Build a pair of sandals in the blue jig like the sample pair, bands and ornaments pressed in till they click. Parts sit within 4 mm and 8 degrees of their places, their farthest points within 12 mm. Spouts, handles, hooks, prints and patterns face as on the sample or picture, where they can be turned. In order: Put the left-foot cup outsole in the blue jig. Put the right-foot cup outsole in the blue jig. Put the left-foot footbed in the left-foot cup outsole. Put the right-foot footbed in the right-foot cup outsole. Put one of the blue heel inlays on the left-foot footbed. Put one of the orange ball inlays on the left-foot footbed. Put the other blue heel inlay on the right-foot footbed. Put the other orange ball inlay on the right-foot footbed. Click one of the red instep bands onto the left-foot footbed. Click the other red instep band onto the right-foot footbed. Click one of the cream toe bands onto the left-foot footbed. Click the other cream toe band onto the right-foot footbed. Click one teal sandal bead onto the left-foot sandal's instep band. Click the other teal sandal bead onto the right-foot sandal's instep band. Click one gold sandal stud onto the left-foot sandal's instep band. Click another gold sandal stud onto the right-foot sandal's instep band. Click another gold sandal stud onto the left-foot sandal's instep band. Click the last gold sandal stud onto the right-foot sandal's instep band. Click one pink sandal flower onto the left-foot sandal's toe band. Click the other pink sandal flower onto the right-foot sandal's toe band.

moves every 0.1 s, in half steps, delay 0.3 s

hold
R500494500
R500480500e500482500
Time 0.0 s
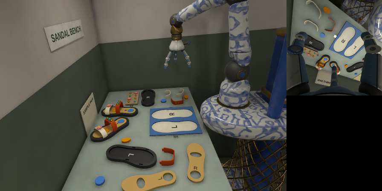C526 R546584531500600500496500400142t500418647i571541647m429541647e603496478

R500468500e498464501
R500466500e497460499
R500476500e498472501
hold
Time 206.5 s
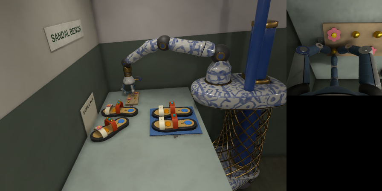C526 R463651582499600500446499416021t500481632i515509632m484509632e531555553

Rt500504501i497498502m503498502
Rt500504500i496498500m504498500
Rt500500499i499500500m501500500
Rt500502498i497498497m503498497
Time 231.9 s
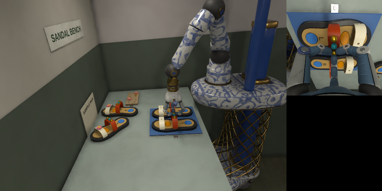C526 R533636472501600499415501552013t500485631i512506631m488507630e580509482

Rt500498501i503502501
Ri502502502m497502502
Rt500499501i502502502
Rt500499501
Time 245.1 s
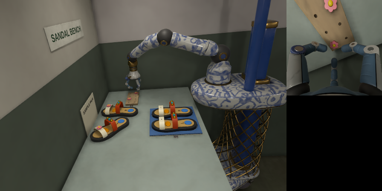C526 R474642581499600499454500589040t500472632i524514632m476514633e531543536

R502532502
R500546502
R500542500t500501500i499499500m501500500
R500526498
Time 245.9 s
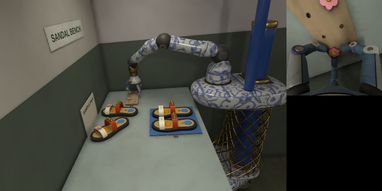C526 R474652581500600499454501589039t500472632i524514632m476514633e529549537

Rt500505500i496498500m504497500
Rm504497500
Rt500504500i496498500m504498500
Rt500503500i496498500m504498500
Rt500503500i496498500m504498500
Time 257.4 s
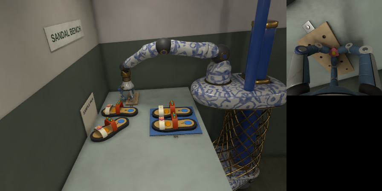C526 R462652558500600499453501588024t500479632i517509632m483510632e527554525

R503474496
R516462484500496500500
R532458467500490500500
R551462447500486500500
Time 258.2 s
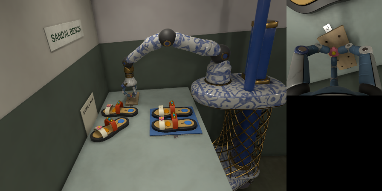C526 R470642550499600499446501584024t500479632i517509632m483510632e532541518

R572484422500480498500
R572484424500480498500
R573484426500480498500
R573484426500480498500
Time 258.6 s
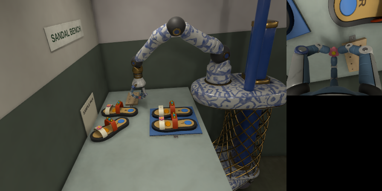C526 R486639533499600498434500575024t500479632i516509632m483510632e542526507

R572486424500480498500
R572488424500480498500
R569494426500480498500
R556506440500484498500
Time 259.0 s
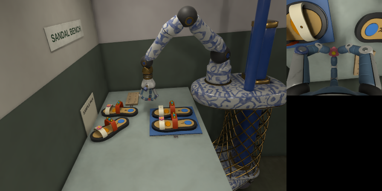C526 R502635517499600498424500565024t500479632i516509632m483510632e555515500

R539518458500490498500
R519514479500494498500
hold
hold
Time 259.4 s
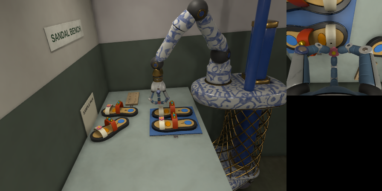C526 R516635503500600499416500554024t500479632i516509632m483509632e565509495

Ri494496496m506496496
R500502500
R498508500500498498500
R496512501
R496514501
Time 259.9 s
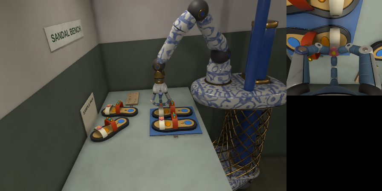C526 R517636501500600499415501553024t500479632i516509632m483509632e566509494

R500514500
hold
R500502500
hold
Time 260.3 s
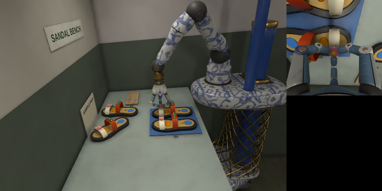C526 R517638501501600499415502552024t500479632i517509632m482509632e564511493

hold
R500508500t500508496i490494494m511494494
R500516500t500512493i484490488m517491488e491512493
R500520502t500513492i483490487m518490487e489514493
R500524502
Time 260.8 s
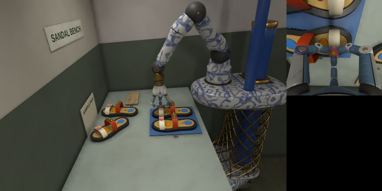C526 R517640501501600498415502552024t500479632i517509632m482509632e563511493

R500524500i482490487
R500520500t500510496i486492491m514492492
R500508500t500503499i494497498m505497498
R502498500t500500501i500500501m500500501
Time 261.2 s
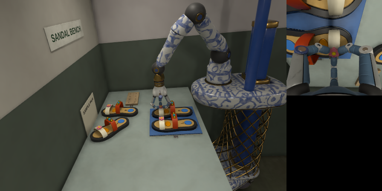C526 R517641501501600498415502552024t500479630i517509631m482509631e562513493

R502496502t500499500i501501500m499501500
R500498502t500498500i502501500m499501500
R500498500t500497500i502501500m498501500
R500496500t500493500i506503500m495503500
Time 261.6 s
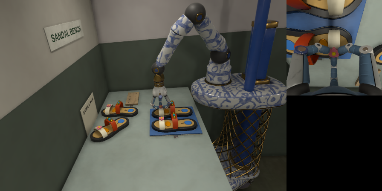C526 R516641501501600498415502552024t500479630i517509631m482509631e562513493

R500490500t500494502i506504501m495503501
R500488500m496503501
R500492500m497502501
hold
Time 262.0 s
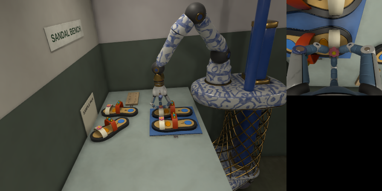C526 R517641501501600498415502552031t500475630i520511632m480511631e563512493

hold
R500484500t500498500i502502500m498502500
R500468500
R502462500
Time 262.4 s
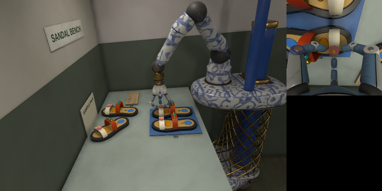C526 R517639501501600498415502552041t500471632i525514632m475514632e564511493

R502458500t500497502i504502503m497502503
R502436502t500494507i508504509m492504509
R504412499t500487514i512507514m488507514
R506396499t500483511i514508510m486508510
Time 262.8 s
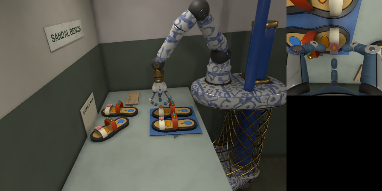C526 R517634501501600498415502552045t500469632i526515632m474515632e567508494

R506392499502498500500t500481506i514508505m485508505
R506404501i511507501m489507501
R504424501502500500500e542478525
R502458500t500496500
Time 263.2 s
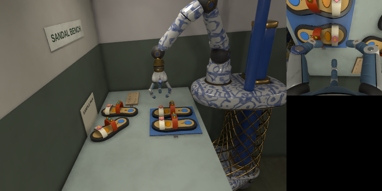C526 R517616501501600498414501552073t500456645i539522645m461523645e578500499

R500486498t500498500
Ri501500500
R500500500
hold
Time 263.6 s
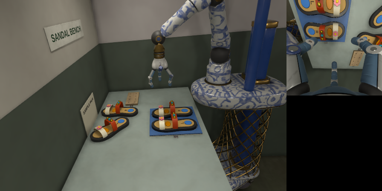C526 R519600501500600499414500551098t500443646i549529646m451529646e588495505

hold
hold
hold
hold
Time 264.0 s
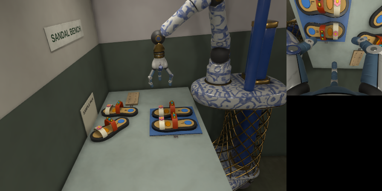C526 R519600501501600500414501551100t500442646i550529646m450529646e588495505

hold
hold
hold
hold
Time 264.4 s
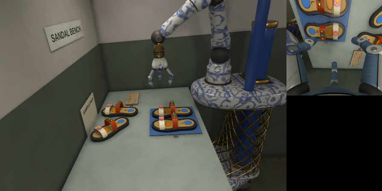C526 R518600501501600500414501551100t500442646i550529646m450529646e588495505

done
